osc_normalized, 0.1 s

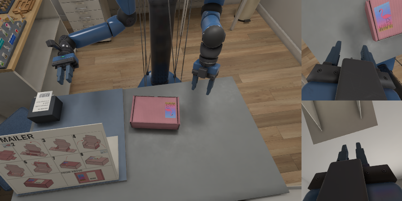R 395 -495 243, 100 8 -2, -8 99 8, 24. L 475 79 175, 36 -6 -93, -63 -75 -19, 56. Base. Camera 845 -177 761, -50 4 -86, 12 99 -2

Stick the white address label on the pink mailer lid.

[-0.051, -0.091, -0.035, 0.189, -0.057, -0.091, 0.49, 0.010, 0.058, 0.015, -0.035, -0.039, 0.081, -0.19, 0.000, 0.000, 0.000]
